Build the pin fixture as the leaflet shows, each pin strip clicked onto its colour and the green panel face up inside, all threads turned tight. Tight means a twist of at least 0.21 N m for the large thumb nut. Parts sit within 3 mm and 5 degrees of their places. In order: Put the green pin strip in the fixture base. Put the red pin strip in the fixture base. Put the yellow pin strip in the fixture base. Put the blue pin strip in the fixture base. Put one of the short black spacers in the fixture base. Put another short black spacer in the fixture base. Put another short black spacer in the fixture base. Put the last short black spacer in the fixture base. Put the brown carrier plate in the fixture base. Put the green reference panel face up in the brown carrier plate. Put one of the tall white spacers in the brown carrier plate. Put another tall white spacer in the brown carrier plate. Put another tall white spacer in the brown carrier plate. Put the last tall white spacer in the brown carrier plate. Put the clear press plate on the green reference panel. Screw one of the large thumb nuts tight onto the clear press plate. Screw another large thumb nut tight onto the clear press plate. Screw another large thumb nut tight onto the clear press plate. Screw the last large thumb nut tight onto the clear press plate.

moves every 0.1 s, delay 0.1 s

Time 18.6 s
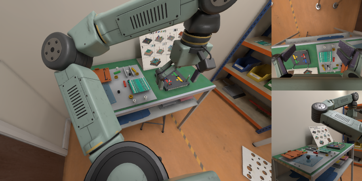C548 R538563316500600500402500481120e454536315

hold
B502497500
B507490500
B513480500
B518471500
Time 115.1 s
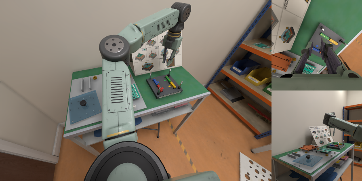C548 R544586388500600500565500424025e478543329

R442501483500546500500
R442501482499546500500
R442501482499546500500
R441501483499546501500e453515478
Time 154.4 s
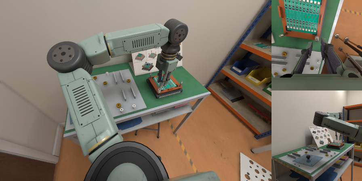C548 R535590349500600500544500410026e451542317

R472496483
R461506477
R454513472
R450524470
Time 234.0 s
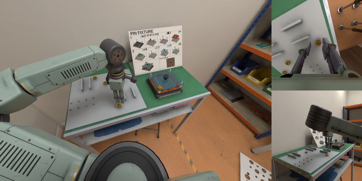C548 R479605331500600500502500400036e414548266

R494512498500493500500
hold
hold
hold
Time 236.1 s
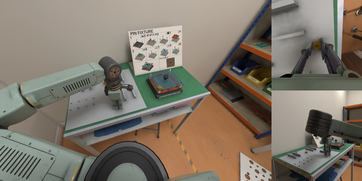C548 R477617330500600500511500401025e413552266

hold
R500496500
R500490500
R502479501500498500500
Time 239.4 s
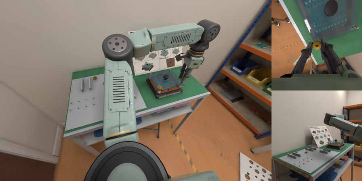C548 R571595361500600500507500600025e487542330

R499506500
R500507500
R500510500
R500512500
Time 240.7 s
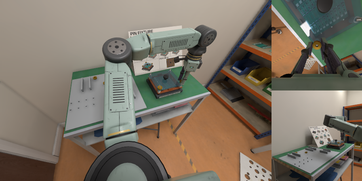C548 R571600362500600500543500590025e486546332

R500502501500558500500
R500502501500561500500
R500503501500560500500
R500503501500559500500
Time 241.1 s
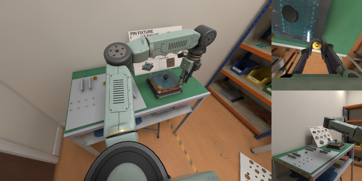C548 R571600362500600500595500531025e486550333

R500503500500560500500e500515504
R500503500500560500500
R500503500500560500500
R500503500500560500500
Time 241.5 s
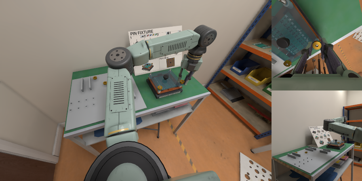C548 R571600362500600500586500450025e487555335

R500503500500560500500
R500503500500560500500e499502500
R500503500500561500500e499497499
R500503500500561500500
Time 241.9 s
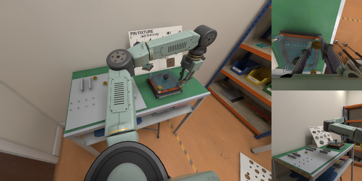C548 R571600362500600500520500402025e487556335

R500503500500560500500
R500503499500561500500
R499503499500560500500e498496499
R499503499500560500500
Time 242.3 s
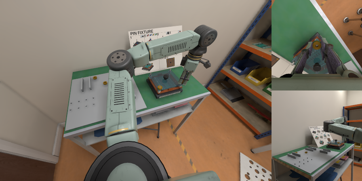C548 R571600362500600500440500420025e487556335

R499503500500560500500
R499503500500559500500
R499503500500560500500e499500500
R499503500500561500500e497493498
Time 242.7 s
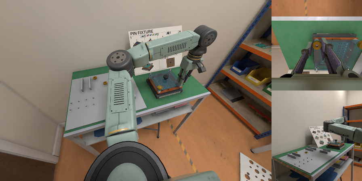C548 R571600362500600500401500490025e487557335

R499503500500561500500
R499503500500559500500
R499503500500560500500
R499503500500556500500
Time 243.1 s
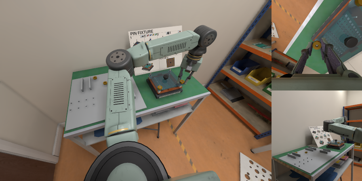C548 R571600362500600500426500568025e486557335

R499503500500537500500
R499503500500515500500
hold
hold
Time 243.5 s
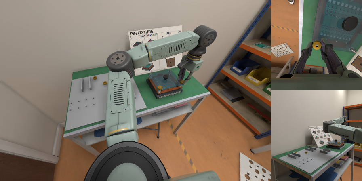C548 R571600362500600500452500588025e486558335

R499503501500492500510
R500503501500480500508
R500501501500463500500
R500499500499448500500
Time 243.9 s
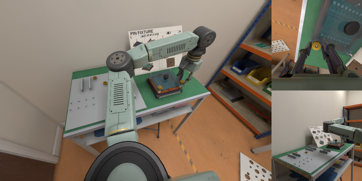C548 R571601362500600500430500572033e486558335

R500499500499441500500
R500500500500438500500
R500499500500439500500
R500499500500439500500
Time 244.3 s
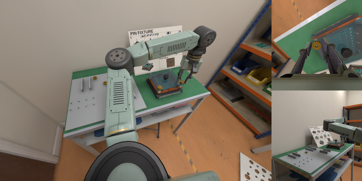C548 R571601362500600500400500494033e486554334

R500499500500439500500
R500500500500439500500
R500500500500438500500
R500499500500439500500
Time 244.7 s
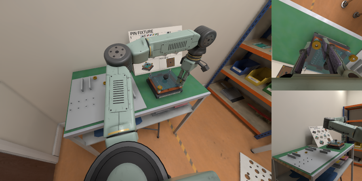C548 R571601362500600500440500420033e486549333

R500499500500439500500
R500499500500439500500
R500500500500439500500
R500500500500439499500e499499500
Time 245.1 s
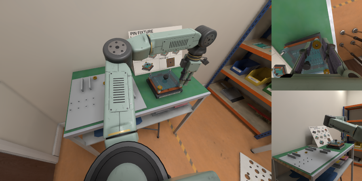C548 R571600362500600500522500402033e486544331

R500500500500439500500
R500500500500438500500e500501500
R500499500500439500500e500503501
R500500499500439500500
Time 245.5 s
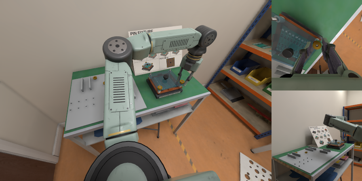C548 R571600362500600500589500454033e486545331

R500500500500440500500e499498499
R500500500500439500500e500502501
R500499500500439500500
R500500500500438500500e500502501
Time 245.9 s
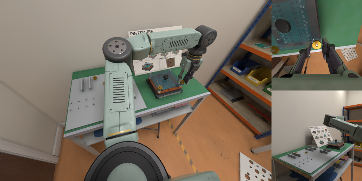C548 R571601362500600500593500537033e486544331

R500499500500439500500e500501500
R500500500500440500500
R500500501500438500500
R500499500500443500500
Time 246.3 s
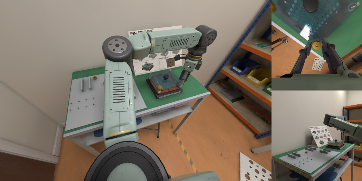C548 R571600362500600500531500595033e486542330

R500500500500464500500
R500500500500485500500
hold
hold
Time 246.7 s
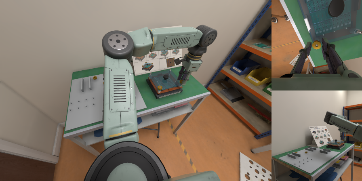C548 R571600362499600500498500600033e487539329

R500500500500504499489
R500500500500508499500
R500500500500519500500
R500500500500531501500e500512505
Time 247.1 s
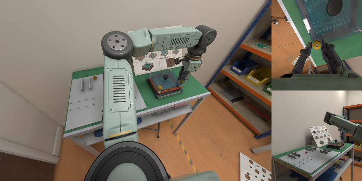C548 R571600362500600500511500599026e486540330

R500500501500545500500
R500500501500554500500
R500500501500558500495
R500500501500559500500
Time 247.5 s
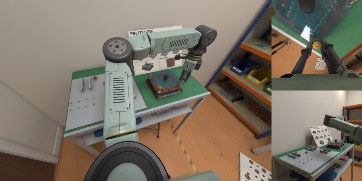C548 R571600362500600500573501568026e486546332

R500500500500559499500
R500500500500559500500
R500500500500561500500
R500500500500560500500
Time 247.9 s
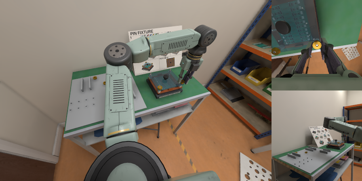C548 R571600362500600500600500491026e486550333

R500500500500560500500
R500500500500559500500
R500500500500560500500
R500500499500560500500
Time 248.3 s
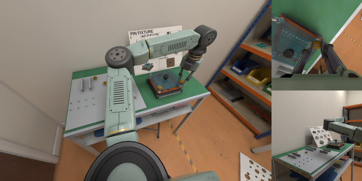C548 R571600362500600500559500419026e486554334

R500500499500560500500
R500500499500559500500e499501500
R499500499500560500500
R499500499500559500500
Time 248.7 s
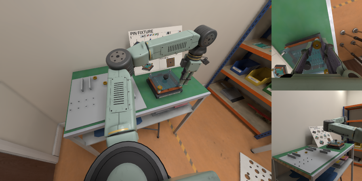C548 R571600362500600500479500402026e486556335

R499500499500560500500
R499500499500560500500e499496499
R499500499500558500500e499491498
R499500500500560500500
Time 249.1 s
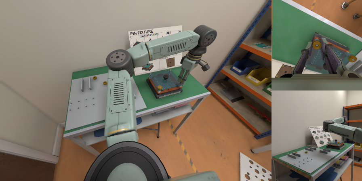C548 R571600362500600500413500450026e486556335

R499500500500560501500
R499500500500559500500
R499500500500560500500e499495499
R499500500500560500500
